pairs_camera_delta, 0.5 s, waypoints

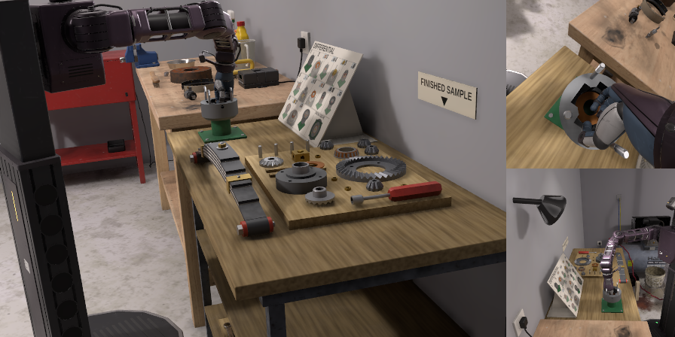R -105 -201 1986, 4 98 -17, -17 17 97, 12, tips 14 22 90, 14 57 92, 5 36 62, -9 34 59, -18 33 50. Base. Camera 514, -7 -95 -31

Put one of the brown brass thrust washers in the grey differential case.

position x=-3 y=-43 z=-12 rotation rx=+11.6 ry=-1.6 rz=-0.9 grip=+1 thumb thumb_x=+0 thumb_y=+0 thumb_z=+1 index index_x=+0 index_y=+1 index_z=+0 middle middle_x=+0 middle_y=+0 middle_z=+0 ring ring_x=+0 ring_y=+0 ring_z=-2 little little_x=+0 little_y=+0 little_z=-1 | base forward=+0 left=+0 turn_left=+0.0
